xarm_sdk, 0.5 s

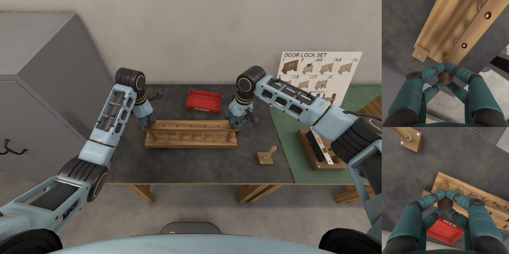R 529 -186 187, 0 0 -100, -40 92 0, 0, tips 19 -7 130, 19 8 130, -19 7 130, -19 -8 130. L 530 184 186, 0 0 -100, -83 -56 0, 0, tips 20 7 130, 19 -8 130, -19 -7 130, -19 8 130. Base. Head 0 55. Camera 128 0 731, 57 0 -82, 0 -100 0
right.set_servo_cartesian([528.9, -186.1, 186.6, 179.9, -0.1, -156.5])
right.set_gripper_position(0)
right.move_thumb(19.4, -6.9, 129.6)
right.move_index(18.6, 8.1, 130.4)
right.move_middle(-18.6, 7.1, 129.6)
right.move_ring(-18.6, -7.8, 130.2)
left.set_servo_cartesian([530.4, 184.0, 185.8, -179.9, -0.3, -56.1])
left.set_gripper_position(0)
left.move_thumb(19.7, 6.6, 130.0)
left.move_index(18.6, -7.5, 130.5)
left.move_middle(-18.6, -7.3, 129.9)
left.move_ring(-18.6, 8.1, 129.8)
base.move(0.0, 0.0, 0.0)
head.move(-0.1, 55.1)

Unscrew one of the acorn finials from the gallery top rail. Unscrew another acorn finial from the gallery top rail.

right.set_servo_cartesian([529.1, -187.1, 187.9, 179.7, -0.1, -83.9])
right.move_thumb(19.0, -2.6, 126.8)
right.move_index(18.6, -3.8, 124.5)
right.move_middle(-18.6, -2.3, 125.0)
right.move_ring(-18.6, 2.8, 125.2)
left.set_servo_cartesian([530.3, 183.1, 187.2, -180.2, -0.2, 16.7])
left.move_thumb(19.0, 0.6, 127.5)
left.move_index(18.6, 3.7, 125.2)
left.move_middle(-18.6, 2.3, 125.5)
left.move_ring(-18.6, -2.0, 125.0)
base.move(-0.1, -0.1, 0.0)
head.move(0.0, 54.9)
